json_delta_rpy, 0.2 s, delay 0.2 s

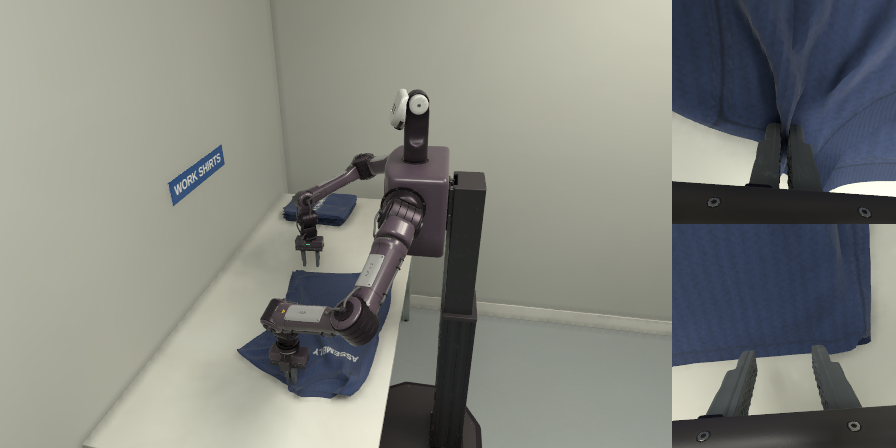R 478 -244 861, 0 0 -100, 100 7 0, 44. L 384 339 815, 0 0 -100, -100 1 0, 5. Base. Camera -23 1327 1909, 21 -86 -47, -97 -22 -4

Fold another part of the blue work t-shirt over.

{"right": {"position": {"x": 1.4, "y": -0.8, "z": -9.8}}, "left": {"grip": 0.06}}
